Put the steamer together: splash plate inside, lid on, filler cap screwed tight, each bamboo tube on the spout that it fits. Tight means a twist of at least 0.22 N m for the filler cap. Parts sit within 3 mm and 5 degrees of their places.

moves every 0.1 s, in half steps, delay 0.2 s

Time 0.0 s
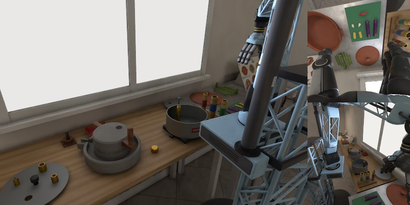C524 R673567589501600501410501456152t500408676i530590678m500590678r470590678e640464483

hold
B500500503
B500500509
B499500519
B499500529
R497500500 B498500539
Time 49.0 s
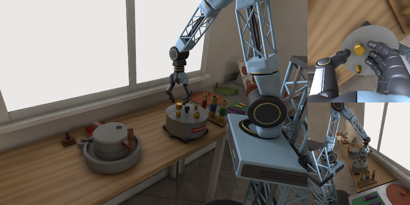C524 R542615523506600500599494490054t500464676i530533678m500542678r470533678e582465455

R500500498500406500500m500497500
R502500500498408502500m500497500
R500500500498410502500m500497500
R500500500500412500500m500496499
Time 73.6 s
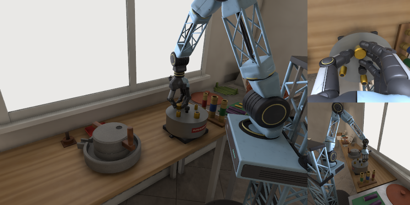C524 R541622522505600503590494544033t500475675i530510674m500531679r470511674e564471443

hold
hold
hold
R503498503t500515495m500481495
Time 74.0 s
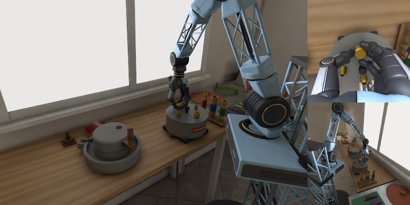C524 R541622522505600503589494545033t500476675i530510674m500532679r470511674e564471443

Rt500505499m500493499
R502496500t500499500m500501500
R502494500i500501500r500501500
R502484500t500500499i500502500m500501500r500502500
R502472502t500500499m500501500
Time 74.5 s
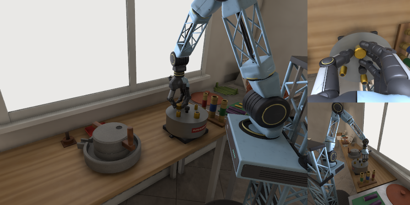C524 R541622522505600503589494544036t500474676i530510674m500534680r470511674e564471442

R504460501t500499499i500504500m500503499r500504500
R508454502t500494500i500511502m500505499r500511502
R526446504t500490501i500519503m500506499r500518503
R550440507t500487501i500521503m500508499r500520503
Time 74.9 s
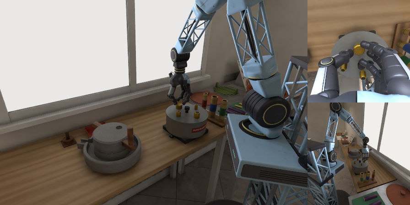C524 R542615522505600503589494544039t500473675i530513674m500535679r470514674e568469441

R577442513t500486501i500520502m500509499r500519502
R595452515t500486500i500517501m500510499r500516501
R593468514500500498500i500512501m500508500r500512501
R583478512t500494500m500504500
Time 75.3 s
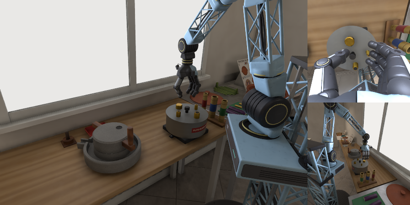C524 R554603524505600503589495544062t500459676i530537677m500545678r470537677e585463440

R576482510m500501500
R573486512m500498500
R573488512501500496500i500501500m500497500r500501500e592500518
R569490511m500497500e579502511
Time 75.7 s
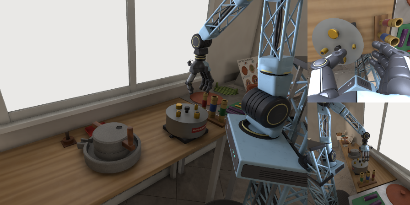C524 R571599526505600503589494544074t500452676i530546678m500550678r470546678e609459444

R577492511e585506506
R599494515e592510502
R613502518e583510496
R613516517e543506491
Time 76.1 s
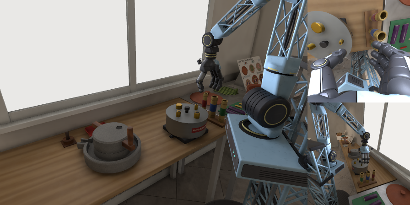C524 R587597529506600503589493544072t500452676i530546678m500547678r470546678e629459447

R599532514501500496500e501500494
R575542512e472496506
R551544509
R527536506e451494516
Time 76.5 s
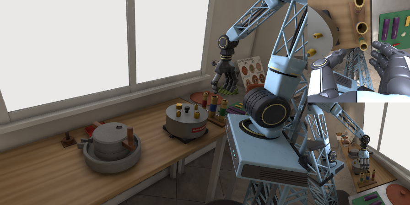C524 R610601532506600503589493544072t500452676i530546678m500547678r470546678e641461445

R510524502e457496511
R502514500e476498507
R502510500e492500507
Re499500504
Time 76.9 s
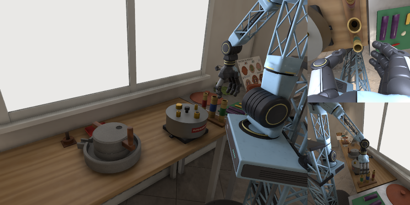C524 R615608533507600503589492544072t500452676i530546678m500547678r470546678e634460449

hold
hold
hold
hold
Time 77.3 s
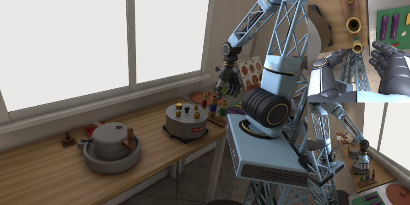C524 R615609533507600504589492544072t500452676i530546678m500547678r470546678e633460450

R500514500t500502500i500497500m500498500r500497500e523506515
R500528500t500506500i500494500m500494500r500494500e536510530
R500538500t500509500i500491500m500491500r500491500e538512541
R500542500t500511500i500489500m500489500r500489500e531512544
R498540498500500498500t500512500i500488500m500488500r500488500
